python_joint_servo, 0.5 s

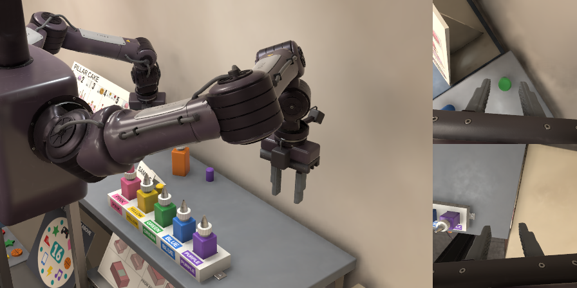R joints 133 56 -131 105 -81 21 119, 465 -321 247, 0 0 -100, 23 -97 0, 42. L joints 91 43 -117 58 -61 -4 -19, 629 446 68, 20 26 -94, 79 -62 0, 44. Torso joints 805. Base. Camera -328 -1072 920, 56 69 -46, 78 -63 0
right.servo_j([2.328, 0.978, -2.279, 1.832, -1.422, 0.366, 2.071])
right.gripper.move(0.042)
left.servo_j([1.592, 0.744, -2.050, 1.014, -1.058, -0.063, -0.338])
left.gripper.move(0.044)
torso.move(0.805)
base.move(0.000, 0.000, 0.000)

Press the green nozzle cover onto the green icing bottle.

right.servo_j([2.326, 0.976, -2.279, 1.829, -1.421, 0.367, 2.070])
left.servo_j([1.539, 0.708, -2.072, 0.960, -1.002, -0.047, -0.333])
